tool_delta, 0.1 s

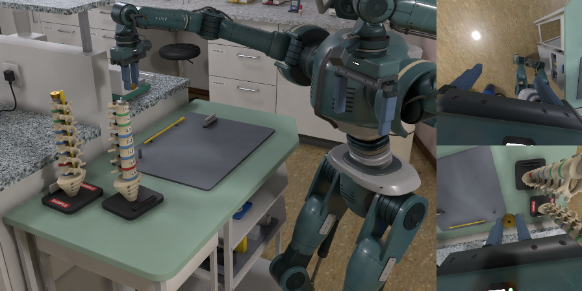R -271 506 1462, 0 100 -1, -48 -1 -88, 26. L 257 378 880, 0 100 0, -46 0 89, 110. Base. Camera 1639, -1 44 90, 100 2 0

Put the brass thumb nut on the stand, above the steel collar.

R515559483500500469497 L500500500 B500500500
